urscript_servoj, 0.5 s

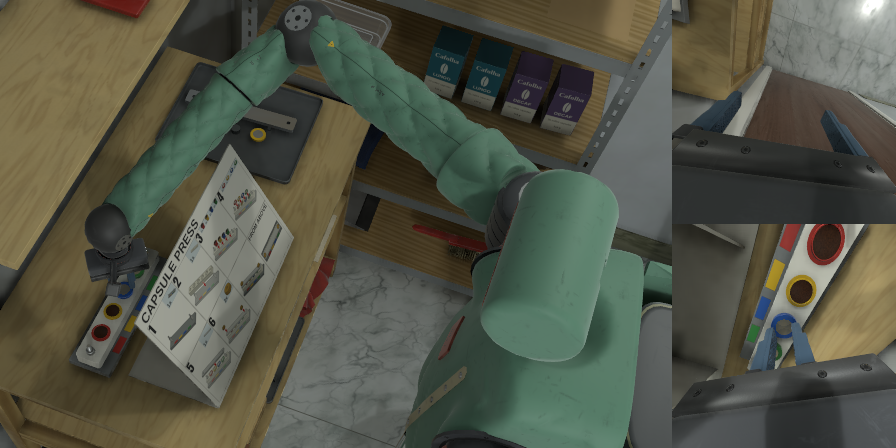R joints 88 37 -115 97 -95 64 -63, 781 -165 70, 0 0 -100, 83 56 0, 22. L joints 68 38 -68 85 -109 96 -137, 890 232 205, -1 0 -100, 0 100 0, 110. Torso joints 769. Base. Camera 287 568 1635, 7 -54 -84, -96 -27 10
servoj([1.5380, 0.6444, -2.0093, 1.6887, -1.6657, 1.1160, -1.0975]) # right
rq_move(204) # right
servoj([1.1798, 0.6586, -1.1824, 1.4902, -1.8952, 1.6769, -2.3884]) # left
rq_move(0) # left
set_torso([0.769])
set_base([0.000, 0.000, 0.0000])

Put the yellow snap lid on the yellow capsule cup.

servoj([1.5605, 0.7792, -2.0184, 1.7260, -1.6611, 1.1197, -1.1934]) # right
rq_move(150) # right
servoj([1.1789, 0.6613, -1.1820, 1.4959, -1.8956, 1.6762, -2.3860]) # left
set_torso([0.771])
set_base([0.000, 0.000, -0.0001])
